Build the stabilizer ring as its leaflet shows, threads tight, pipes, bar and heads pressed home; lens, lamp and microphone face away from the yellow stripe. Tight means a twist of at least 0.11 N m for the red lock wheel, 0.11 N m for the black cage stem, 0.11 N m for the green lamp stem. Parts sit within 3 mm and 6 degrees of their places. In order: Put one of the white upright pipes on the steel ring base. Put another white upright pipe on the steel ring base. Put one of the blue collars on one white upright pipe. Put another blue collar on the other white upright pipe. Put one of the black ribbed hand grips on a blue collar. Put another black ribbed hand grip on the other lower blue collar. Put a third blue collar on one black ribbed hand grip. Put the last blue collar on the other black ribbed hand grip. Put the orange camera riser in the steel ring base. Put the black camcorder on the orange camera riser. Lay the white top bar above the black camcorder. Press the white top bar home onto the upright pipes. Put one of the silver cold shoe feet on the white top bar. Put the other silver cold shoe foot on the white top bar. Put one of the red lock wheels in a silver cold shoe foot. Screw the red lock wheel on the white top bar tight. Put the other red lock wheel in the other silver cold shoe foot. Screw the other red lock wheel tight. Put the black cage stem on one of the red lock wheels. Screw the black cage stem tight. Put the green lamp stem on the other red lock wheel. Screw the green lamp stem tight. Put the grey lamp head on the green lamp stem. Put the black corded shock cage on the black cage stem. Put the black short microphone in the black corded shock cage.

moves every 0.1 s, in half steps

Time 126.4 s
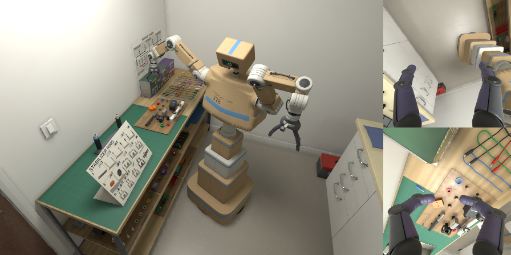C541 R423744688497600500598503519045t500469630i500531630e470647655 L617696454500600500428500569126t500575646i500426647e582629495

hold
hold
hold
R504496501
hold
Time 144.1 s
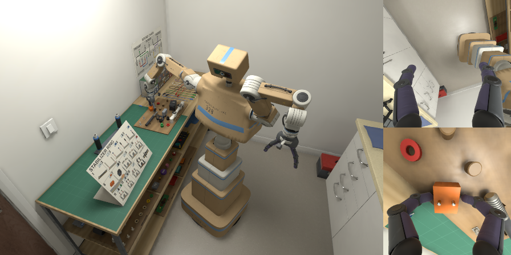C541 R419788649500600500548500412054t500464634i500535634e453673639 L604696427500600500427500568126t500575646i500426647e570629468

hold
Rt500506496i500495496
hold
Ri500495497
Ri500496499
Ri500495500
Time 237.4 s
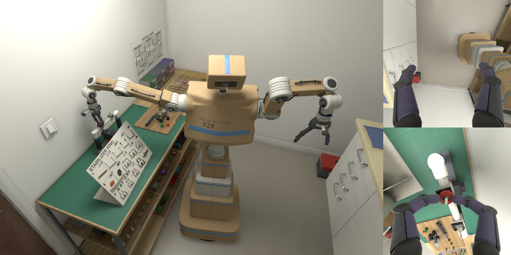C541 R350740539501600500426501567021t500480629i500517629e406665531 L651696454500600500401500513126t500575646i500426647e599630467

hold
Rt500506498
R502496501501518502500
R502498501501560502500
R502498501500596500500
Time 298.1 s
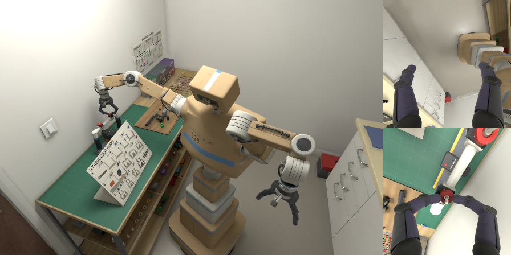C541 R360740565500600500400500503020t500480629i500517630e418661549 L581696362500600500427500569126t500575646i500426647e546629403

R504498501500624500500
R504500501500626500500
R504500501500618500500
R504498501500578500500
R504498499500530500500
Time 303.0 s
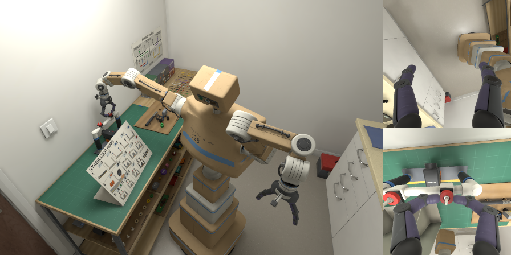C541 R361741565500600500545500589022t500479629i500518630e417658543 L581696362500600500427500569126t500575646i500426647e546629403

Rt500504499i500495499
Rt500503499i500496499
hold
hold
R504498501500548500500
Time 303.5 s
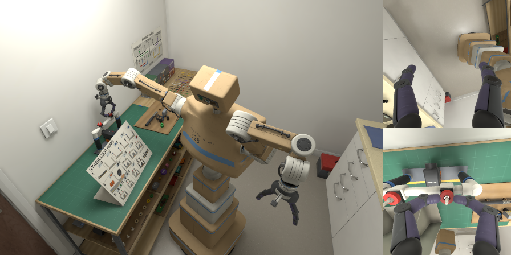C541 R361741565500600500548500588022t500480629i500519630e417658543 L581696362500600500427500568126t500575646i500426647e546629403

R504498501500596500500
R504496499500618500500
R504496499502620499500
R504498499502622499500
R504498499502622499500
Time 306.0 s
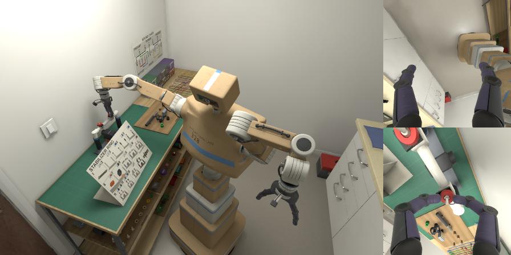C541 R361741565500600500440500580021t500481629i500518630e415667547 L581696362500600500427500569126t500575646i500426647e546629403

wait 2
Rt500501500
Ri500499500
Rt500499500i500501500
Rt500496500i500503500
Ri500504500
hold
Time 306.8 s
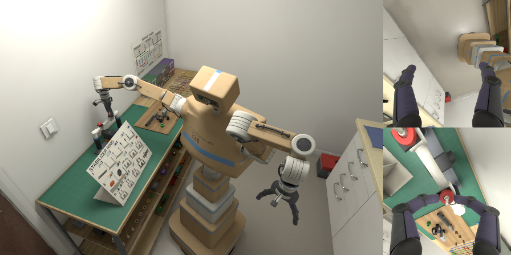C541 R361741565500600500441500581027t500477629i500521629e415667547 L581696362500600500427500569126t500575646i500426647e546629403

hold
Rt500499501i500501501
R504496499500492500500i500501501
R504496499500454500500i500501501
R504496499500410500500
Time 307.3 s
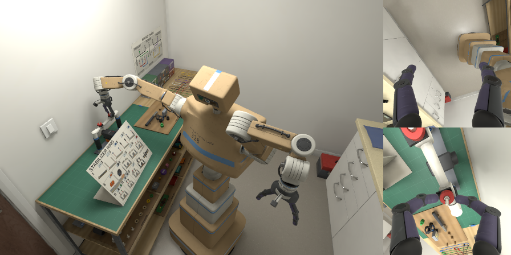C541 R361741565500600500431500573030t500476630i500523630e415667547 L581696362500600500427500569126t500575646i500426647e547629403

R504494501500388500500
R504494501501382502500
R504496499501384502500
R504496499500384500500
R504496501500382500500
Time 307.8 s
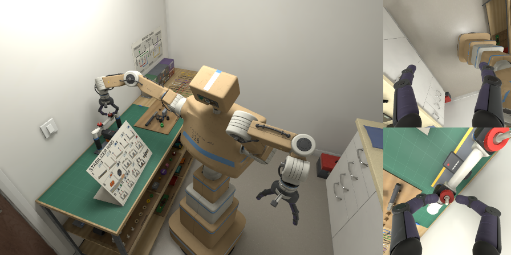C541 R361741565500600500402500479030t500476630i500523630e418661549 L581696362500600500427500568126t500575646i500426647e547629403

R504496501498382501500
R504496501498382501500
R504496499500386500500
R502496499501384502500
R504496499501382502500
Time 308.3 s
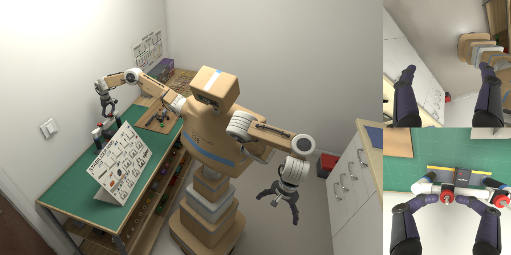C541 R361741565500600500480500402030t500476630i500523630e419657548 L581696362500600500427500569126t500575646i500426647e546629403

R504496501500382500500
R504496501500384500500
R502496501498386501500
R502496499499384502500
R504496501501384502500
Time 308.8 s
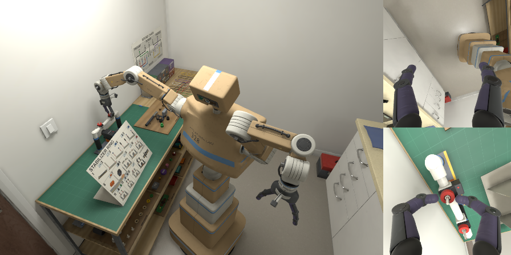C541 R361741565500600500575500434030t500476630i500523630e420655546 L581696362500600500427500569126t500575646i500426647e546629403

R504496501501384502500
R504496501500382500500
R504496499500386500500
R502496499500384500500
R502496501498382501500
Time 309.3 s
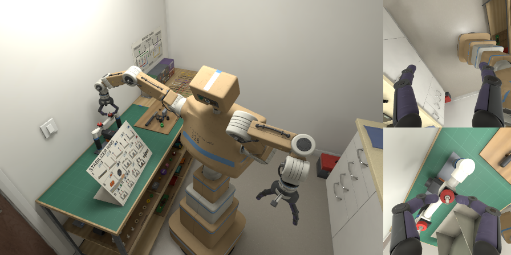C541 R361741565500600501595499532030t500476630i500523630e419654544 L581696362500600500427500569126t500575646i500426647e546629403

R504496501498384501500
R504496501498382501500e489520497
R502496501500382500500
R504498501500384500500
R504498499498384501500
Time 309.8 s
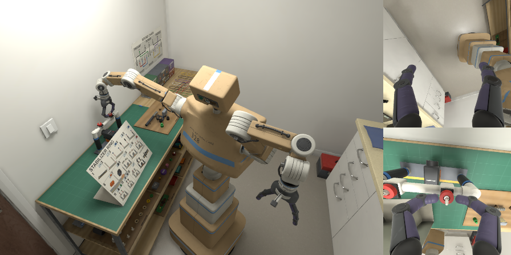C541 R361741565500600501520499598030t500476630i500523630e417659542 L581696362500600500427500568126t500575646i500426647e546629403

R504496499498390501500t500505500i500495500
R504496501498430501500
R504496501498472501500t500505500i500495500
Rt500498500i500498500
Rt500500499i500497499
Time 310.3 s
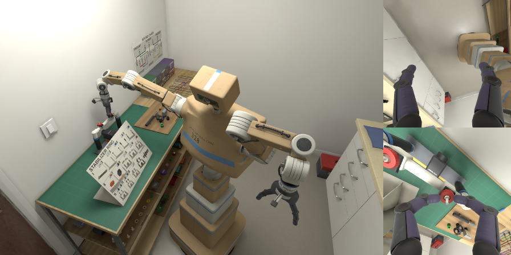C541 R361741565500600500478500597024t500479630i500519631e416661544 L581696362500600500427500568126t500575646i500426647e546629403

R504498499500502500500t500502498i500495497
R504498499i500496498
Rt500504499i500495498
Rt500503499i500497499
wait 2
R504496501500546500500i500496499
R504496501500594500500
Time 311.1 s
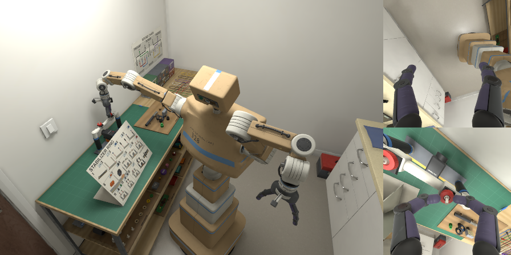C541 R361741565500600500489500599022t500480629i500518630e416661544 L581696362500600500427500569126t500575646i500426647e546629403

R504498499500616500500
R504498499500614500500i500496499
R504498499500616500500
R502498499502618499500
R502498499502620499500t500503500i500495499
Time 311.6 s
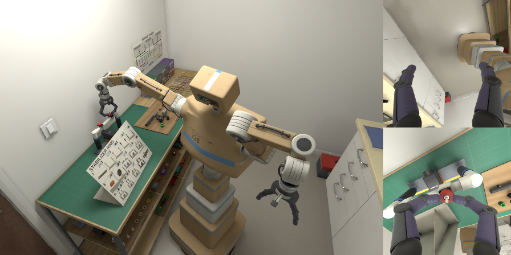C541 R361741565500600499580500560021t500480629i500518630e418656544 L581696362500600500427500569126t500575646i500426647e546629403

R502498499502618499500
R504498499501616502500i500495498
R504500501500618500500
R502500501502618499500
R502500501502618499500
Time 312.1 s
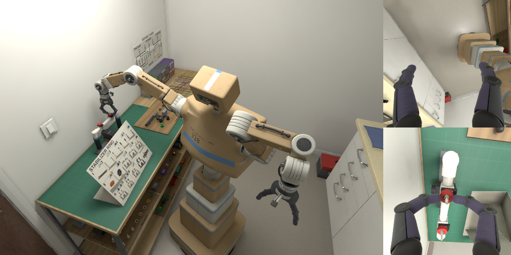C541 R361741565500600499596500471020t500481630i500518630e420654545 L581696362500600500427500569126t500575646i500426647e546629403

R502500501502618499500
R502500501500618500500
R502500501500618500500
R504500501500618500500
R504500501500618500500
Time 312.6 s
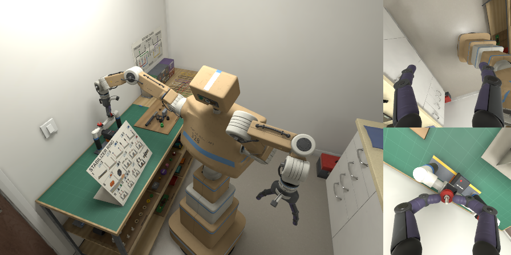C541 R361741565500600500511500401020t500481630i500518630e420656548 L581696362500600500427500569126t500575646i500426647e546629403

R504500501500616500500
R504500501500618500500
R504500501500618500500e491514498
R502500501500616500500
R504500501500618500500
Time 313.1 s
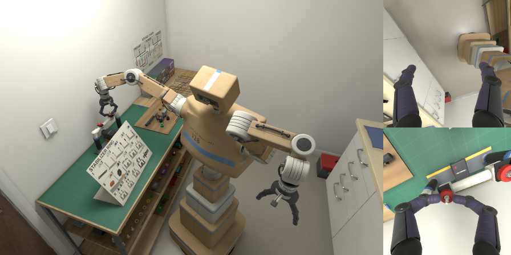C541 R361741565500600500426500432020t500481630i500518630e419659549 L581696362500600500427500569126t500575646i500426647e546629403

R504500501500618500500
R502500501500618500500
R502500501500616500500
R504500501500616500500
R504500501500616500500
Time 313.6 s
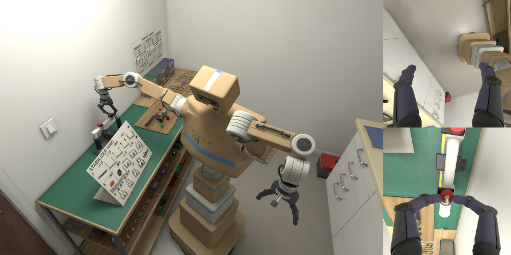C541 R361741565500600500408500539020t500481630i500518630e416664548 L581696362500600500427500569126t500575646i500426647e546629403

R502500501500610500500
R502500501500570500500
R504500501500528500500
hold
hold
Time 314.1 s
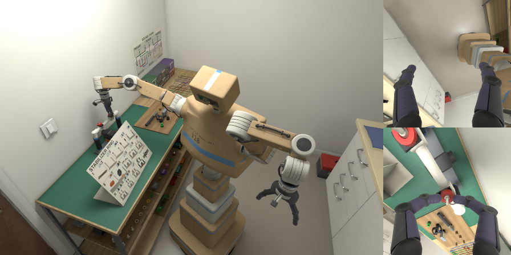C541 R361741565500600500441501581020t500481630i500518630e415667547 L581696362500600500427500569126t500575646i500426647e546629403

Ri500496499
Rt500501500i500499500
Rt500499500i500501500
R502500501t500496500i500503500
Rt500495500i500504500
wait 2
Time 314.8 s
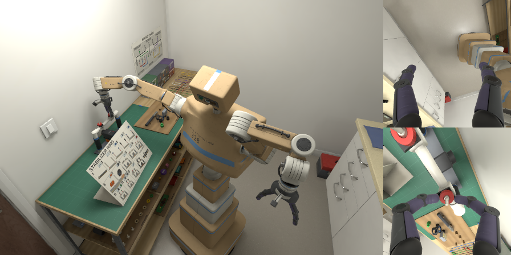C541 R361741565500600500441501581028t500477630i500522630e415668547 L581696362500600500427500569126t500575646i500426647e546629403

R504496499
R504496499501492502500i500501500
R504496499501454502500i500501501
R504496501500410500500
R504496501500388500500
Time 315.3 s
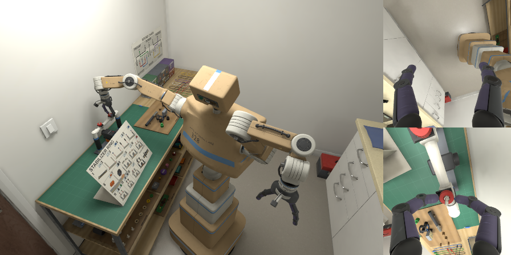C541 R361741565500600500418500557030t500476630i500523631e416666548 L581696362500600500427500568126t500575646i500426647e546629403

R504496501500384500500
R504496499500384500500
R504496499501384502500
R504496501501384502500
R504496501500384500500
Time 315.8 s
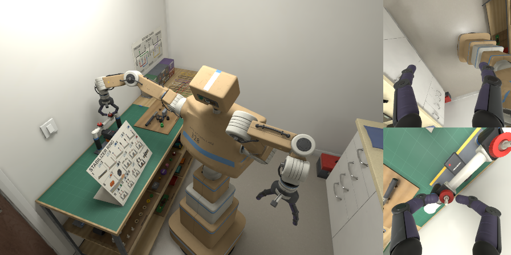C541 R361741565500600500405500468030t500476630i500523631e418660549 L581696362500600500427500569126t500575646i500426647e546629403

R504496501500384500500
R504496499498384501500
R504496499499384502500
R504496501501386502500
R504496501501382502500
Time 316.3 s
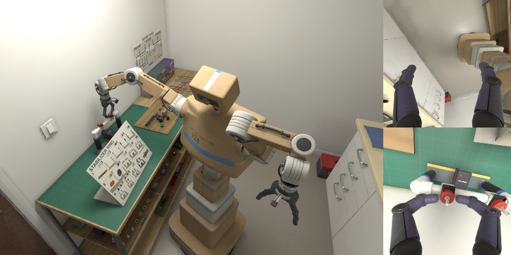C541 R361741565500600500479500402030t500476630i500523631e420656548 L581696362500600500427500569126t500575646i500426647e546629403

R504496501500382500500
R504496499500384500500
R502496499500384500500
R504496501500382500500
R504496501501386502500
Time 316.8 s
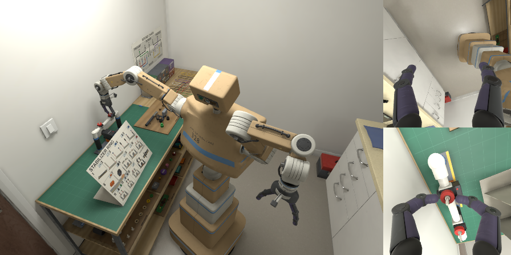C541 R361741565501600500575500434030t500476630i500523631e420655546 L581696362500600500427500569126t500575646i500426647e546629403

R504496499499386502500
R502496501498382501500
R502496501500382500500
R502496501500382500500
R504496499498386501500
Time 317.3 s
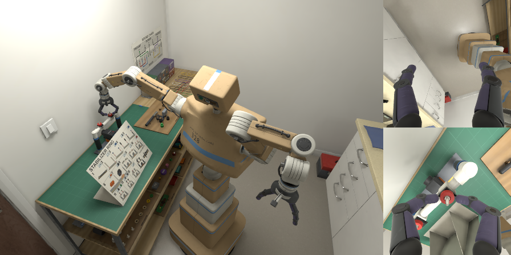C541 R361741565500600500591499542030t500476630i500523631e419655543 L581696362500600500427500569126t500575646i500426647e546629403

R504496501498384501500e489520497
R504496501499382502500
R504498501500382500500
R504496499498384501500
R504496499498390501500t500505501i500495500
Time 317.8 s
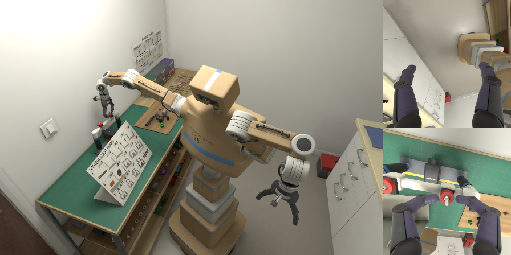C541 R361741565500600500510500600030t500476630i500523631e416659543 L581696362500600500427500568126t500575646i500426647e546629403

R504498501498428501500
R504498501i500495500
Rt500498500i500498500
Rt500501498i500495498
Rt500504496i500491495
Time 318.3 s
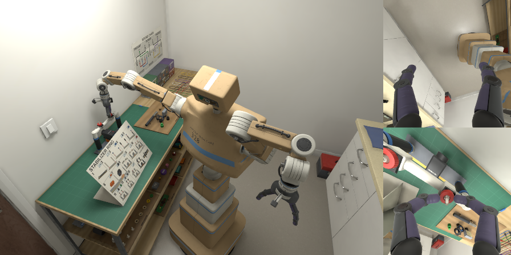C541 R361741565500600500478500598024t500479631i500520631e416661544 L581696362500600500427500568126t500575646i500426647e546629403

R504496499500500500500t500505497
R504496499t500504499i500496498
Ri500496499
hold
Ri500495498
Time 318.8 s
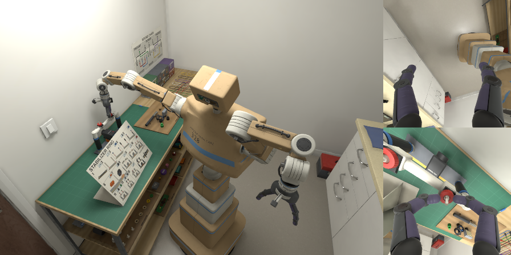C541 R361741565500600500478500598022t500480630i500518630e416661544 L581696362500600500427500569126t500575646i500426647e546629403

hold
R504496501500508500500
R504496501500548500500
R504498499500592500500
R504498499500618500500
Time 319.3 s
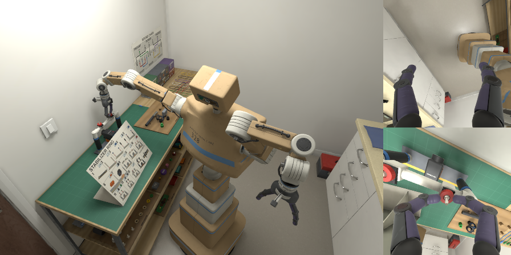C541 R361741565500600499511500599021t500480630i500518630e417660543 L581696362500600500427500569126t500575646i500426647e546629403

R504496499502622499500
R502498499502620499500
R502498499502620499500
R504498499501622502500
R504498499501624502500
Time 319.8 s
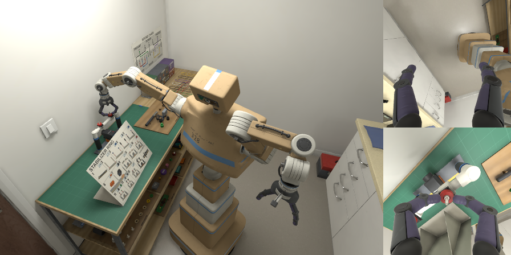C541 R361741565500600500593500537021t500480629i500518630e419655544 L581696362500600500427500569126t500575646i500426647e546629403

R502496499500622500500
R502496501502622499500
R502498501502622499500
R504498499500622500500
R504498499500622500500
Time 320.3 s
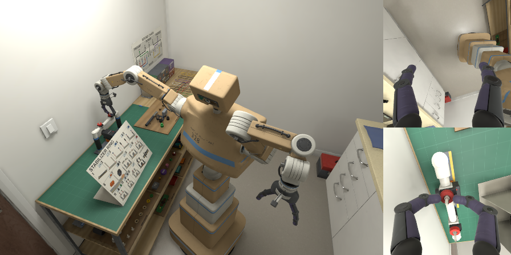C541 R361741565500600500576500434021t500481629i500518630e420654546 L581696362500600500427500569126t500575646i500426647e546629403

R502498501500620500500
R502498501500622500500
R502500501500620500500
R502500501499622498500
R502500501499620498500
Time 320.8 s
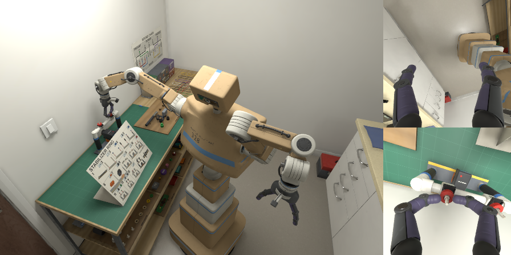C541 R361741565500600500477500403020t500481629i500518630e420657549 L581696362500600500427500568126t500575646i500426647e546629403

R502500501500620500500
R504500501502622499500e494516500
R504500501500622500500
R504500501500624500500
R502500501500620500500
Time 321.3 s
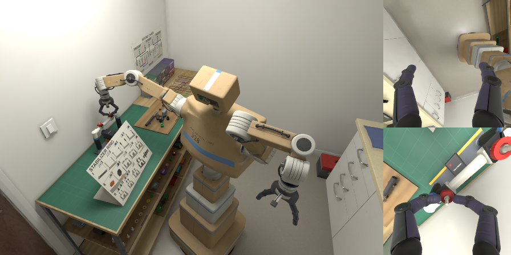C541 R361741565500600500407500464020t500481629i500518630e418661549 L581696362500600500427500569126t500575646i500426647e546629403

R502500501500614500500
R504500501500574500500
R504500501500530500500
hold
hold
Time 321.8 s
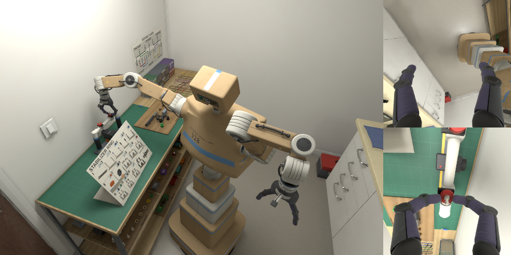C541 R361741565500600500404500529020t500481629i500518630e417664549 L581696362500600500427500569126t500575646i500426647e546629403

hold
R502500501500520500500
R502500501500540500500
R502500501500534500500
hold
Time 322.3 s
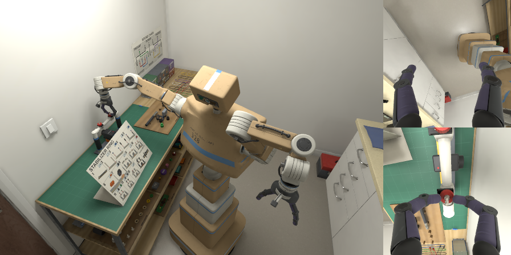C541 R361741565500600500412500547020t500481629i500518630e416665548 L581696362500600500427500568126t500575646i500426647e546629403

hold
hold
hold
R502500501500522500500
R502500501500540500500
R504500501500534500500
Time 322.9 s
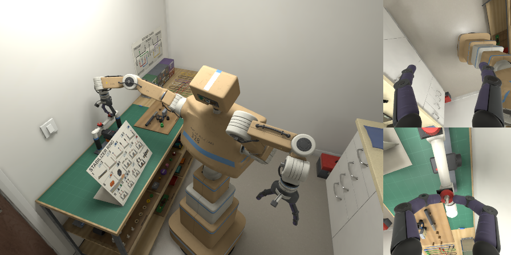C541 R361741565500600499420501560021t500480629i500518630e415666547 L581696362500600500427500568126t500575646i500426647e546629403

hold
Rt500504498i500493498
hold
Rt500505498i500491497
hold
Rt500506497i500489496
hold
R504500501502502501500t500507497i500488495
R504500501502522501500
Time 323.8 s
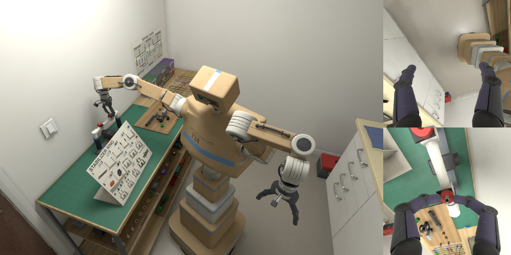C541 R361741565500600500424501565021t500481629i500518630e415666547 L581696362500600500427500568126t500575646i500426647e546629403

R504500501500540500500
R503500503500532500500
R503500503500514500500
R505500503
hold
